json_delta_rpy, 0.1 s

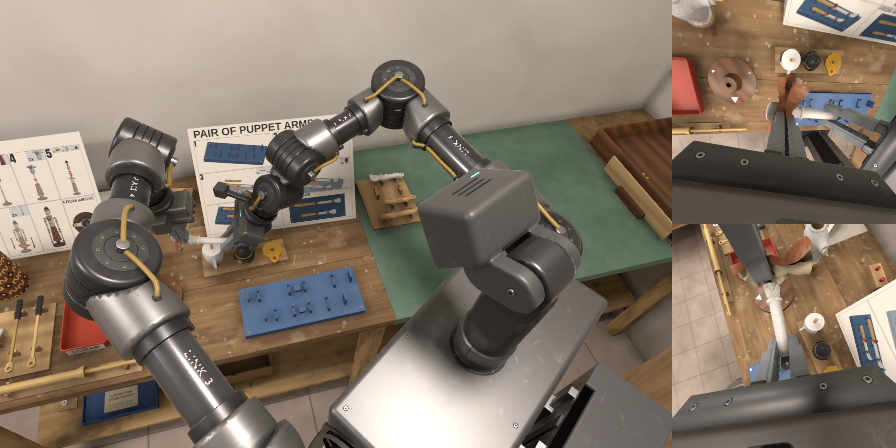R 583 7 217, 42 41 -81, 74 -67 5, 14. L 636 77 257, -4 -15 -99, -67 -73 14, 2. Base. Camera 48 292 1047, 38 -47 -80, -73 -68 5

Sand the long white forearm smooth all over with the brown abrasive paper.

{"right": {"grip": 0.00}, "left": {"grip": 0.00}}
